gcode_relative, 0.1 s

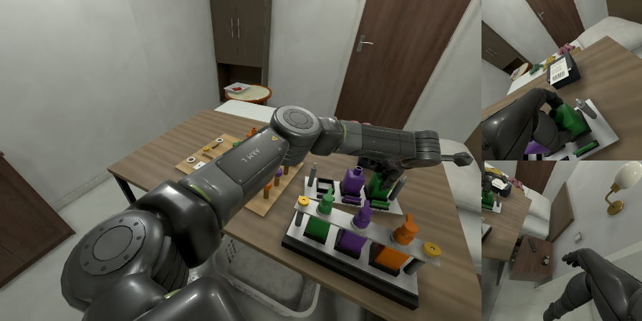R 362 -336 1191, 0 0 -100, 100 0 0, 96, tips 15 -12 123, 21 106 124, 4 106 125, -13 107 122, -28 104 102. L 687 185 935, 3 -1 -100, -79 -62 -1, 41, tips 15 -20 124, 23 -77 125, 6 -77 125, -10 -42 56, -22 -42 51. Base. Head 54 37. Camera 59 68 1398, 45 65 -62, 81 -59 -3

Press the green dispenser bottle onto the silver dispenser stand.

T1 G91 G1 X-0.4 Y0.0 Z0.1
T2 G91 G1 X0.1 Y0.7 Z-4.2 A0.0 B-0.1 C0.0 S26.5
